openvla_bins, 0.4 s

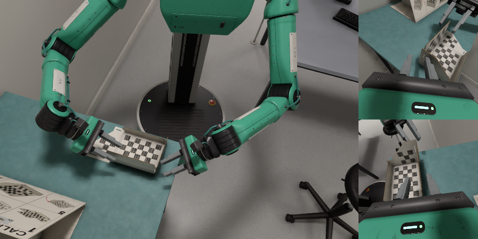R -205 100 846, 74 53 42, -27 80 -53, 40. L -40 152 844, -85 44 27, -27 -83 49, 31. Camera 879, 9 -53 -84

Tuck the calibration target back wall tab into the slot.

129 132 135 129 128 129 94 128 128 128 128 128 128 71
